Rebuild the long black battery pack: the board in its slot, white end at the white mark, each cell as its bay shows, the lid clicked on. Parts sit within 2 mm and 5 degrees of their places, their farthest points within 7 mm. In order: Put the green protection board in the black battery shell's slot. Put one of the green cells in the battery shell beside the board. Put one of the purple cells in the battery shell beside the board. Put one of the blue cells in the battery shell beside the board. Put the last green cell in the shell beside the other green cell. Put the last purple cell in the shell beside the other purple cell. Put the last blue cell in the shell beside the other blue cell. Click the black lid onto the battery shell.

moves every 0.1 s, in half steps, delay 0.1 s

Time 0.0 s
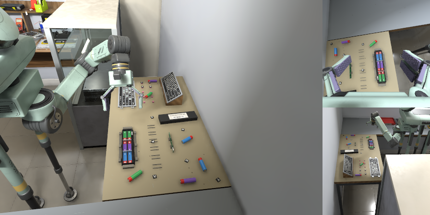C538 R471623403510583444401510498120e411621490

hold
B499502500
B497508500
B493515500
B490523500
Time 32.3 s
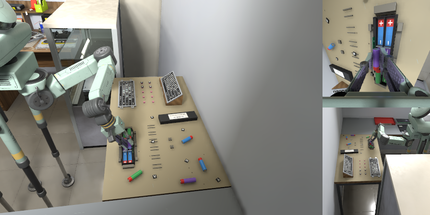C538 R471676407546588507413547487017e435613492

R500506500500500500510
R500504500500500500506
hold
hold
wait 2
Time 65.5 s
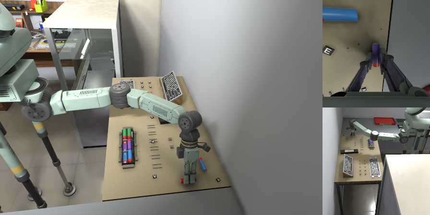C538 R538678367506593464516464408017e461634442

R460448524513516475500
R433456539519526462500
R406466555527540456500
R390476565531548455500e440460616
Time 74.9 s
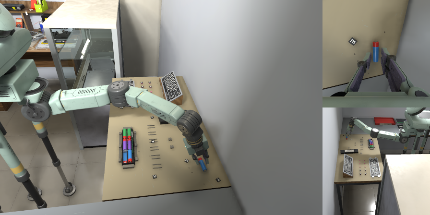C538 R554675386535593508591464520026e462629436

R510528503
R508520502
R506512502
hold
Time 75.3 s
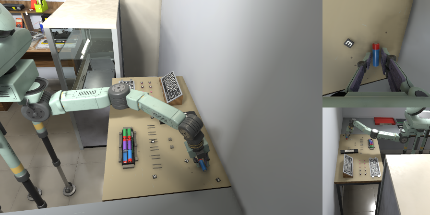C538 R555680386535593508591464520026e462631436

R500502500
R500500500500500500474
hold
hold
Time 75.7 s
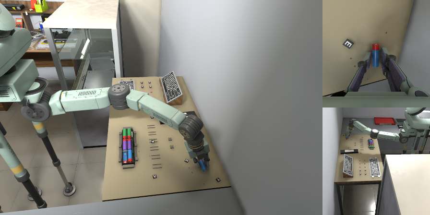C538 R555680386535593508591464520023e462631436

hold
hold
hold
hold
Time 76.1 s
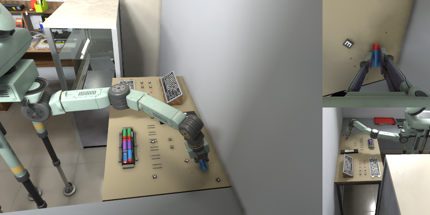C538 R555680386535593508591464520017e462631436

hold
R500492500
R498480499
R494464500499504498500
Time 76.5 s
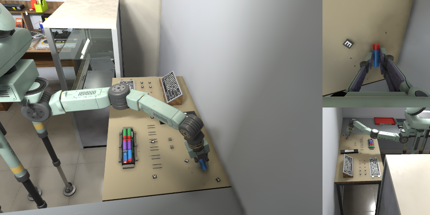C538 R555679386535593508591464520017e462631435

R485454502498510493500
R465454505499526489500
R446460506502540486500
R433474508509554484500
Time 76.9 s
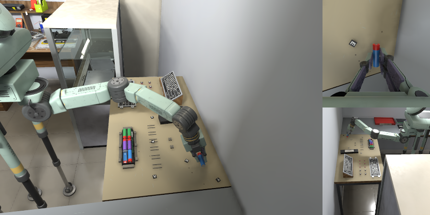C538 R550670387541591503591459509017e460627443

R429482507515566483500
R429486507521570485500
R431488508525570486500
R431492508530568490500
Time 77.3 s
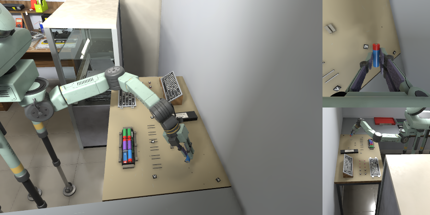C538 R536666388551586492579450465017e453625464

R429494507534568491500
R430496505536566491500
R431498503538566492500
R431498503539566494500
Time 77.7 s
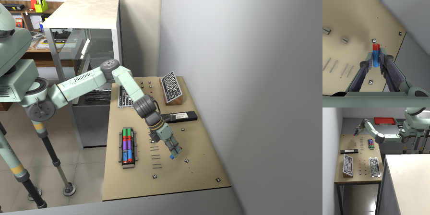C538 R522665390552584487547459422017e446621475

R430498505539564494500
R432500506537564494500
R432502506537566494500
R432504506537566496500
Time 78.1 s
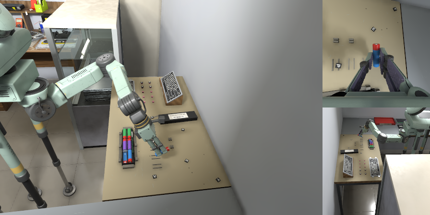C538 R505665391550585486498485401017e439616482

R430504505538566496500
R432506506538564496500
R434508504537564496500
R432510504538568498500
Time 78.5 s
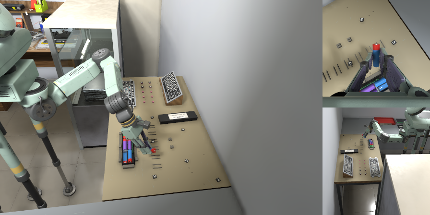C538 R493666392548587487458510410017e435612485

R434510504539566501500e492494506
R435514503543566504500e511518499
R437518503542566506500e515516492
R444522501541560509500e517500482
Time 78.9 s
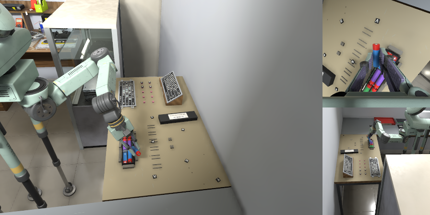C538 R477669393540591492418532451017e434613486

R450522501539552511500e518484474
R465522499532536513500e522484467
R479518500524522511500e525500470
R492508500512510508500e520512481
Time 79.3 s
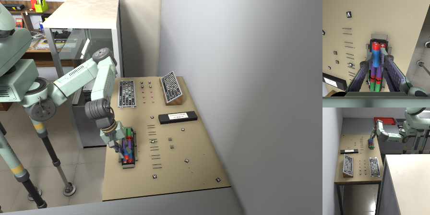C538 R470673393533594502407533482017e437611482

R498502499505504504500
hold
hold
R498506499
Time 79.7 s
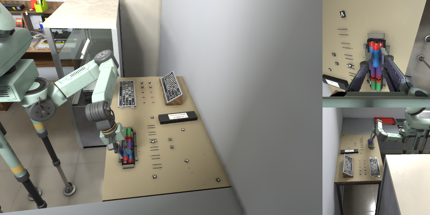C538 R469674393531595504406531486017e440612480

R494512498
R494516498
R496518499
R500514500
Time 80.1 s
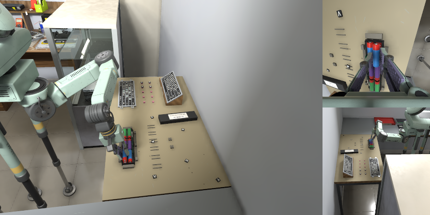C538 R468676392531595504406531486017e440612479

R500508500500500500510
R500502500500500500506
hold
hold
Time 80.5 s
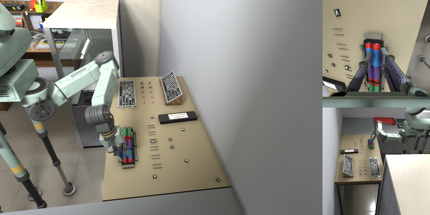C538 R469678393531595505406531486023e440613479

hold
hold
R496492499
R494484498499500502500
R498482499499500512500
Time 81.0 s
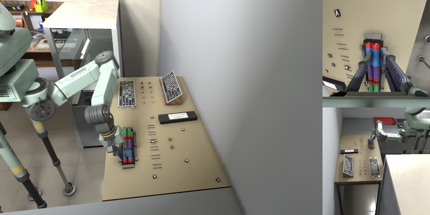C538 R468676392530595504406531486023e440613479

R504488501496500522488
R505494504495500524500
R505498504497500520500
R504498501499500512500
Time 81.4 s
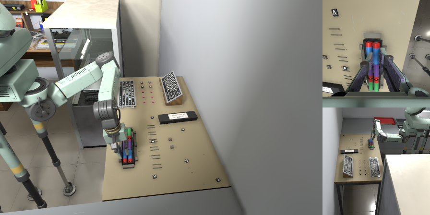C538 R468674393517598502403518486013e440615480

hold
R500500500
R500500500500500500489
R500500500
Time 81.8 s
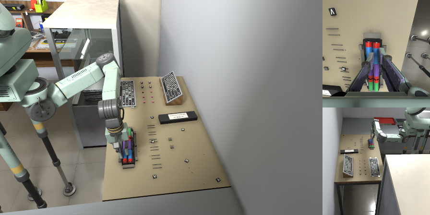C538 R469674393514599502402514486011e441616480

hold
hold
R500502500
R500508500
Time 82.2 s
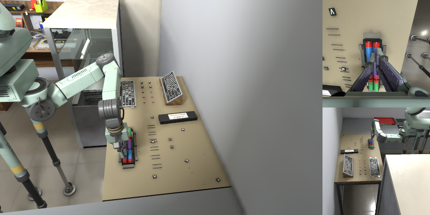C538 R469674393514599502402514486000e441616480

R500516500
R500518500
R500518500
R500520500
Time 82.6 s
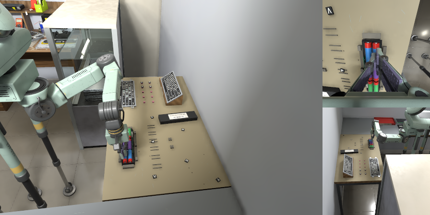C538 R469677393514599502402514486000e441617480

R502520501
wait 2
R502508501
R500496500
R500488500
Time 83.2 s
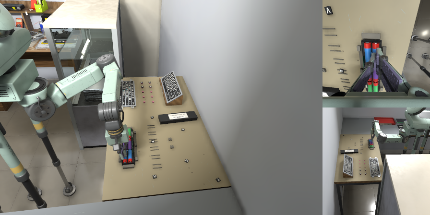C538 R469677393514599502402514486000e441617480

R501478502499498498540
R509470513494490492540
R520464526490482485540
R536464543487470480540
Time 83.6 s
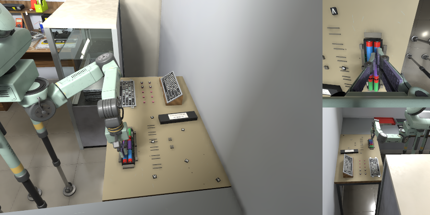C538 R469673394516599500403516483004e440615481

R552468560485460479540
R568476577483452481540
R579480589483448481540
R582486592484448483534
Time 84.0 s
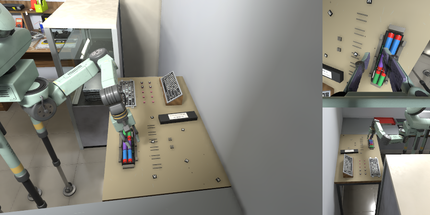C538 R481666408532595496417526451043e426615495

R584490594485448486500e463520535
R587494597485448487500
R588498595485448494500
R589502596487448503500
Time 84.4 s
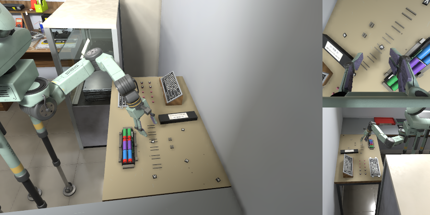C538 R499664428542591500444525421072e421619500

R588504593487448511500
R590508594485446517500
R587510589484448520500
R579514580485448525500
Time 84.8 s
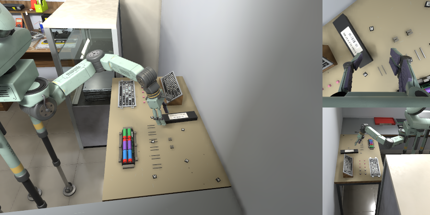C538 R515665445534594504471514405072e424621498

R570516568486448527500
R556518551488452528500
R543518539491458526500
R528516525494468523500
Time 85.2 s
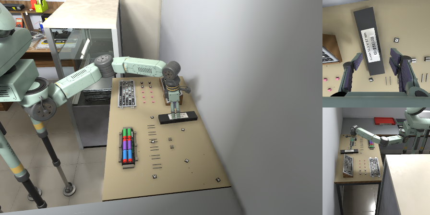C538 R531668461512599501510500401072e440623484

R519514514497480520500
R510506503499492512500
hold
hold
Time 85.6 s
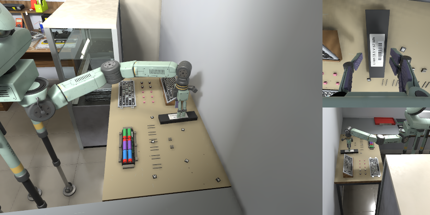C538 R534671464500600499523499403072e446624476

hold
R501510498
R499518498
R499528498
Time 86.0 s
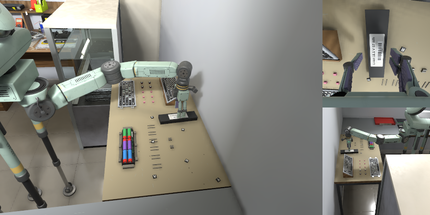C538 R534671464500600500522500403072e446624476

R501532498
R501530498
R501524498
R500514500
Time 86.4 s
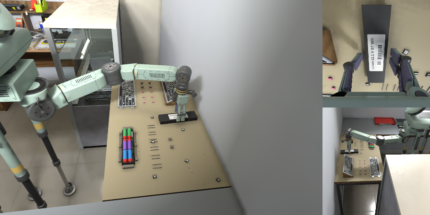C538 R534678463500600500522500403072e446628478

hold
hold
R500500500500500500460
R500500500500500500460
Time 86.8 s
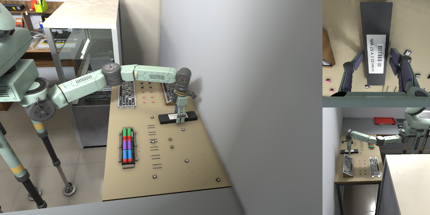C538 R534679463500600500522500403072e446628478

R500500500500500500460
R500500500500500500460
R500500500500500500460
R500500500500500500490
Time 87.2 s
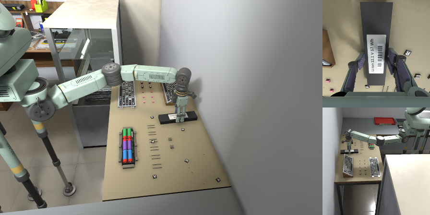C538 R534679463500600500522500403057e446628478

R500500500500500500490
R500500500500500500490
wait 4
R500492500
R500482500
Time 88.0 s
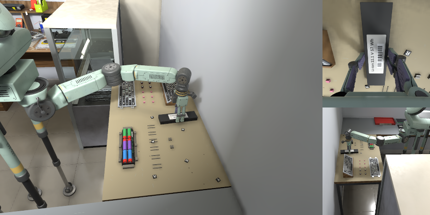C538 R534679463500600500522500403057e446628478

R498464499501502498500
R495452495501504498500
R477446479503514490500
R454448458505528481500
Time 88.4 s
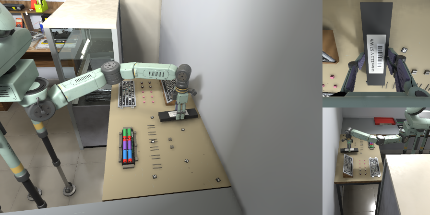C538 R534671463501600500520500402057e444623480

R428456438509544474500e426482579
R411468423509558474500e426490573
R406482413512566479500
R402490412513568483500
